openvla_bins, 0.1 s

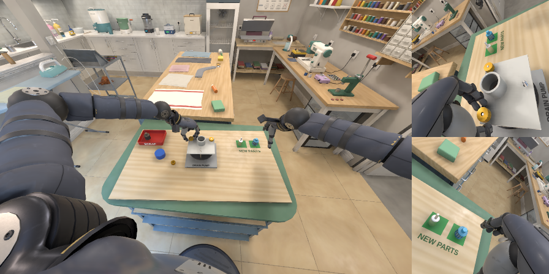R 300 -1 669, 1 70 72, 14 -71 69, 96, tips 15 -12 123, 21 106 124, 4 106 125, -13 107 122, -28 104 102. L -77 4 710, 0 70 72, -88 34 -33, 29, tips 15 -25 124, 24 -69 126, 6 -68 125, -10 -40 66, -21 -39 59. Base. Head 22 46. Camera 646, 0 -70 -72

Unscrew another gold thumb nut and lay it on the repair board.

128 128 128 128 128 128 255 128 128 128 128 128 128 128 128 128 128 128 128 128 128 128 128 128 128 128 128 128 77 128 128 128 128 129 128 128 128 128 128 128 128 128 128 128 128 128 128 128 128
